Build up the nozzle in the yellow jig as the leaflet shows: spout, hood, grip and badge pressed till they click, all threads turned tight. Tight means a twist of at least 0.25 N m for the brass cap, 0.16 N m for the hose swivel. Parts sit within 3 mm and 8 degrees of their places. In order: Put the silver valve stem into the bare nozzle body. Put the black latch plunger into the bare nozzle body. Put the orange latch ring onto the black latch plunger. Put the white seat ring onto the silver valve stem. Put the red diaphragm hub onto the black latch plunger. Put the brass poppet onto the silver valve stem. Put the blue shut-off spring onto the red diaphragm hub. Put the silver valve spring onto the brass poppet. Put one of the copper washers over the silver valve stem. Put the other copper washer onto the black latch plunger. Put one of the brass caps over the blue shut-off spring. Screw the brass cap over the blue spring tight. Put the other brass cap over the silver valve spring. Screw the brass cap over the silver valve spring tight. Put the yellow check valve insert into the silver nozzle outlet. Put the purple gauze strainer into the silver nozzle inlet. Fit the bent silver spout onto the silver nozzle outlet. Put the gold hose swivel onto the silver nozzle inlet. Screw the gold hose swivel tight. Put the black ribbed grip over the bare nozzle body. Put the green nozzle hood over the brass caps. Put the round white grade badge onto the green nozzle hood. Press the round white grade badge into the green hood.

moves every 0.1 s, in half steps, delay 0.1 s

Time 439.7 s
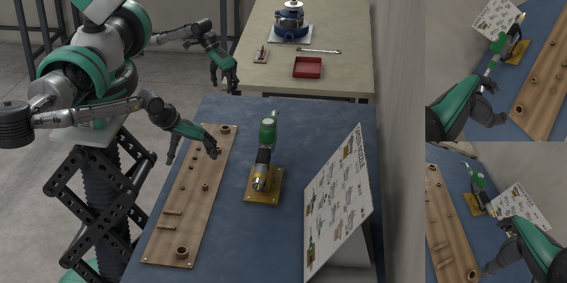C532 R480722589497600499592503539096t515487623i521605624m504606625r487607622l472603602e383667545 L504740730499600503425498566052t515487624i524419625m506419625r490460566l479461560e418721783

Rl500499501
hold
hold
Rl500501500
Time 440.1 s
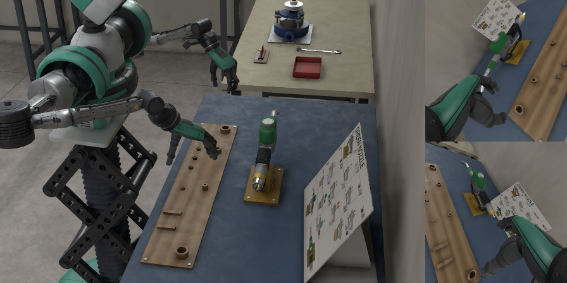C532 R480722589497600499592503539096t515487623i521605624m504606625r487607622l472603603e383667545 L504740730499600503425498566052t515487624i524419625m506419625r490460566l479461560e418721783

hold
Rl500502499
hold
hold
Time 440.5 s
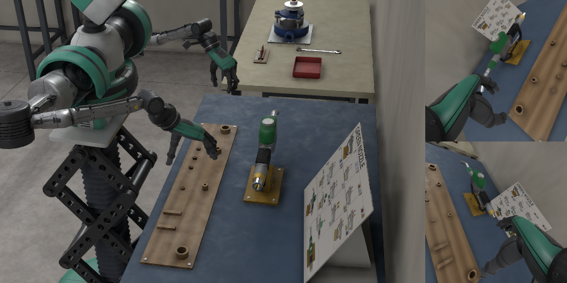C532 R480722589497600499592503539096t515487623i521605624m504606625r487607622l472604603e383667545 L504740730499600503425498566052t515487624i524419625m506419625r490460566l479461560e418721783

done
